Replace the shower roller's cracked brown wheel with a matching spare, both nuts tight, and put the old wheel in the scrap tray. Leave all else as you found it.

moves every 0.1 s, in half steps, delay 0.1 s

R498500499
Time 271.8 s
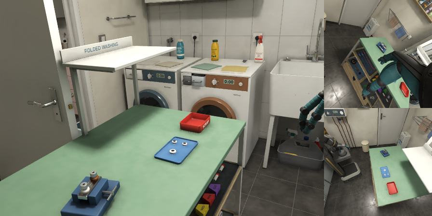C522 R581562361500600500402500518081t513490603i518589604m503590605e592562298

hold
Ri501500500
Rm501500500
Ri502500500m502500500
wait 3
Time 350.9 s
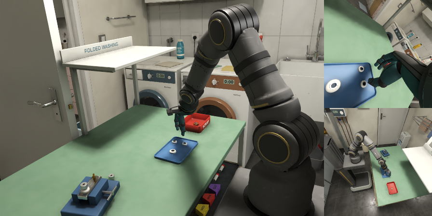C522 R512617473500600500479500598037t512515604i520564605m505564606e536515393

R461508426
R474510450
R484508473
R492506486
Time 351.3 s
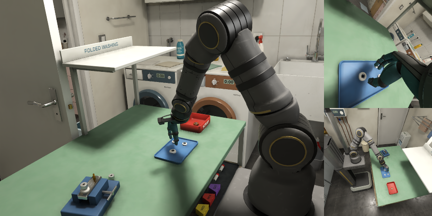C522 R506618462500600500479500598037t512515604i520564605m505564606e532515385

hold
hold
hold
hold
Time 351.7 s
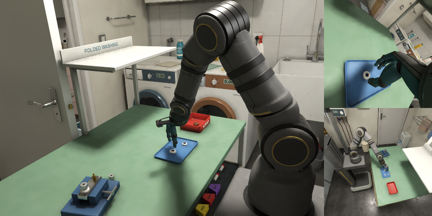C522 R505619460500600500479500598037t512515604i520564605m505564606e530515384

hold
R498512499500498500500
R497524497
R497536497
R497540497t500503500i500497500m500497500
R499538497t500505500i500495500m500494500
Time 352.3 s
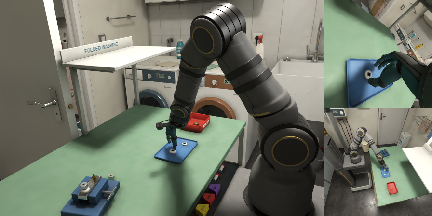C522 R505622459500600500479500598037t512515604i520564605m505564606e528517384

R498532499
R498520499t500504500i500495500m500494500
Rt500504500i500495500m500494500
Ri500495500m500494500
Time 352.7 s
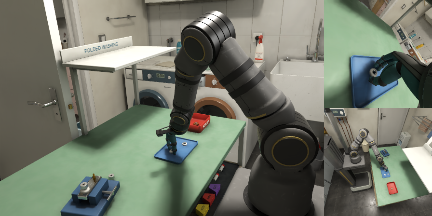C522 R505627459500600500478500598026t513519604i520559605m505558606e524520385

Rt500504500i500495500m500494499
Rt500499500i500495500m500499499
hold
Rt500505499i499499499m500497499
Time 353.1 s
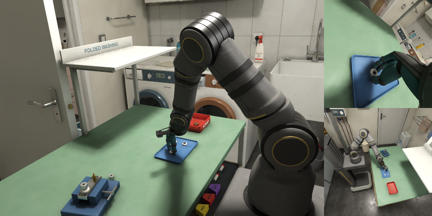C522 R505628459500600500478500598020t512520605i521553606m505553605e523520385

Rt501511498i499498499m500495499
Rt501507499i499500500m500497500
R500488500t501507499i499498500m500497499
R496476499500498500500t501507498i499497499m500496498
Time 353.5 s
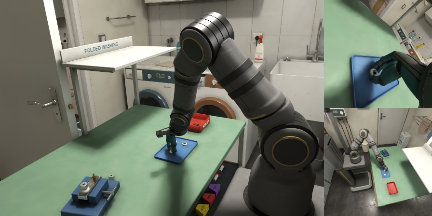C522 R505628459500600500478500598019t513522604i520553605m505553605e524520385

R482464485500494500500t500508498
R461458467500490500500
R438460443500484500500i500496499
R419462425500480500500
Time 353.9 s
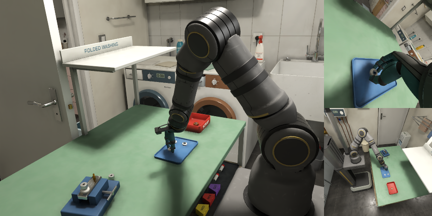C522 R501622456500600500475500597018t513522604i520553605m505553605e527517381

R406464414500478500500
R401466410500476500500
R399466410498476499500e517486455
R399466410498476499500t500509498m500495498e518488464
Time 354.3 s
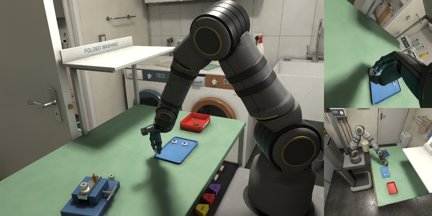C522 R487617443500600501464499593018t513522604i520553605m505553605e528515371

R399466410498474499500e517490472
R399464410500474500500e512494474
R400466408500474500500
R400466408499476502500
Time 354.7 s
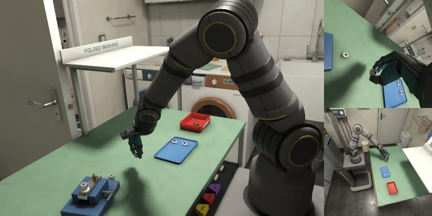C522 R473612431500600500453500588018t512522604i520553605m505552605e530514368

R399466410499476502500t501510498
R402466413499476502500i499496499m500494498
R409474417500478500500
R422484429500480500500
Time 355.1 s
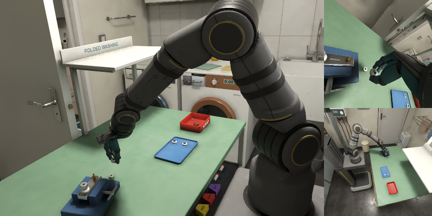C522 R456606415500600500441500581018t513522604i520553605m505552605e530514364

R443498447498486499500
R462504465498490499500
R479506482
R490504492499496502500
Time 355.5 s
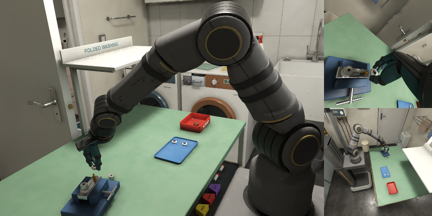C522 R447606406501600500435501576018t513522604i520553605m505552605e527516363

hold
R499500502
hold
hold
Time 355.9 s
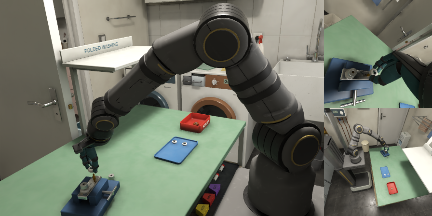C522 R446606405500600500434500575018t513522604i520553605m505552605e526516363

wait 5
R501498503
hold
hold
R500508504
R500518506
R500526506
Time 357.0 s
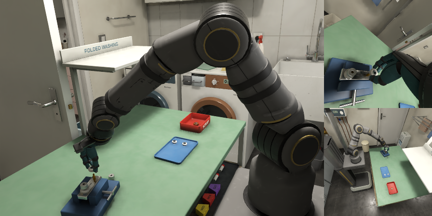C522 R446606406500600500434500575018t513522604i520553605m505552605e526516363

R499528504
R499526502
R499524502
R501522503
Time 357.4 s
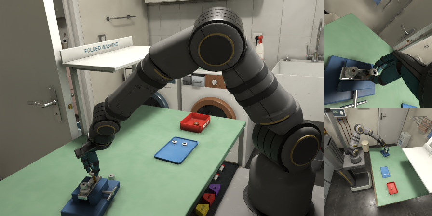C522 R446611406500600500434500575018t513522604i520553605m505552605e524518362

R501520503t500508498i500497499m500495498
R502514501t500503500i500499500m500498500
Rt500499500i500501500m500501500
Rt500499500i500501500m500501500
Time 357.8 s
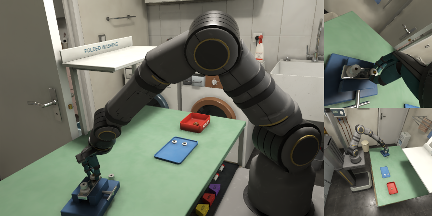C522 R446614406500600500434500575019t513521605i521554606m505553606e522519362

Rt500498500i500502500m500502500
Rt500498500i500503500m500502500
R499500502t500495500i499507500m500507500
Rt500494500i499508500m500509500
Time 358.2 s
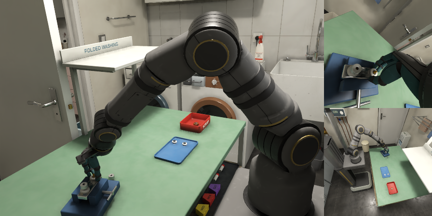C522 R446614406500600500434500575024t513519605i521556606m505555606e522519362

Rt500496500
hold
hold
hold
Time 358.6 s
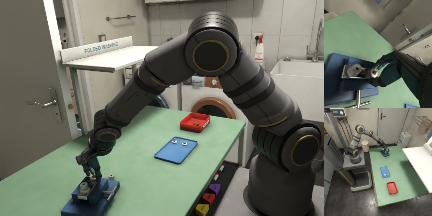C522 R446614406500600500434500575036t512515605i520564606m505564606e522520362

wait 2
R501488503
R501476503t500501500i500499500m500499500
R502460505500498500500
R506452513500492500500t500503500i500497500m500497500
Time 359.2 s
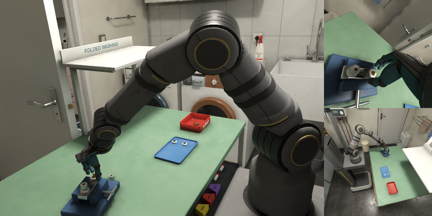C522 R446611406500600500434500575035t513515605i520563606m505563606e524518362

R515456535500478500500t500505499m500497499
R524474558500464500500t500502500
R530512575500452500500m500499500
R532544580500448500500
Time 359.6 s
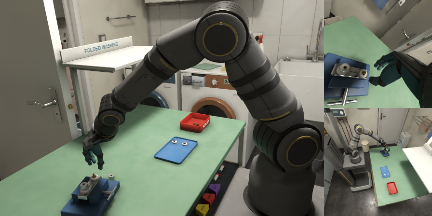C522 R449607413500600500423500564030t513518604i520561606m505561605e529515371

R530564575500452500500
R525564565499460502500
R517552547499470502500
R510536531
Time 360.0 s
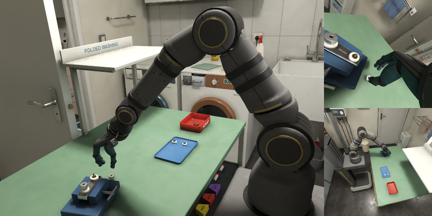C522 R453617423501600500410501544030t513518605i520561606m505560606e530517389

R505520517499490502500
R504510508
hold
hold
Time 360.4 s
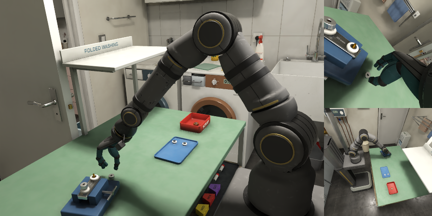C522 R453619425500600500408500540030t513518605i520561606m505560606e531519394

hold
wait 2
R500510500
R500522500
R500536500
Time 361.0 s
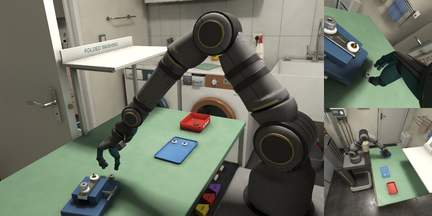C522 R454620425500600500408500540030t513518605i520561606m505560606e530519394

R500544500t500503500i500496500m500497500
R500542500t500505500i500494500m500494500
R500536500t500505500i500494500
Rt500505500i500494500m500494500
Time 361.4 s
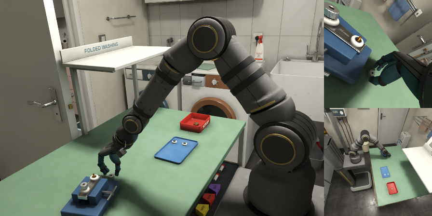C522 R454625425500600500408500540025t513520605i520558606m505558606e528521395

R500512500t500505500i500494500m500494500
Rt500504500i500494500m500494500
Rt500505500m500494500
Rt500504499i500497499m500498499
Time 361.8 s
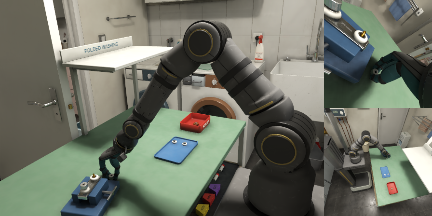C522 R453628425500600500408500540014t513525605i520551606m505551606e526523395

Rt501508497i499496498m500497498
Rt501512496i499495498m500496497
hold
R502498501
R502488501
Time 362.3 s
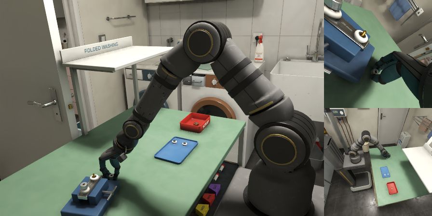C522 R454628425500600500408500540012t513526604i520550606m506551605e526523395

R500474500i499494498
R499456497500498500500
R496440492500494500500
R490424475500482500500
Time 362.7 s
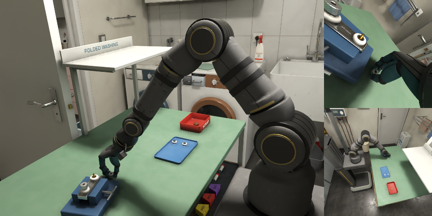C522 R454626425500600500408500540012t513526604i520550606m506551605e528521395

R482414455500470500500
R474408437500458500500
R471410428500452500500
R470430425500450500500
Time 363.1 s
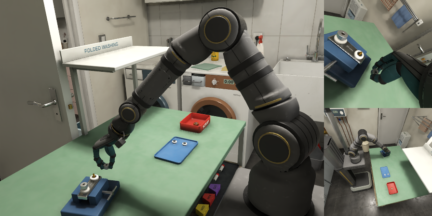C522 R451612418500600500403500525012t513526604i520550606m506551605e537517396

R472454430498452499500
R478480445498464499500
R485496465497476501500
R492502482
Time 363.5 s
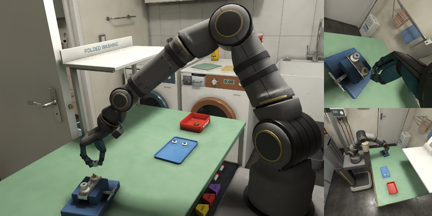C522 R447605408500600500400500504012t513526604i520550606m506551605e539517399

hold
hold
R500500500500498500500
hold
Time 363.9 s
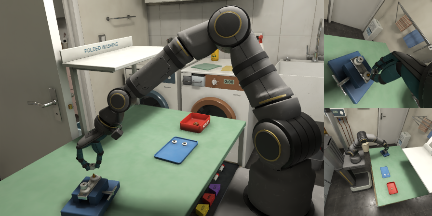C522 R446605406500600500400500498012t513526604i520550606m506551605e539518401

hold
hold
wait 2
R499510502
R497520503
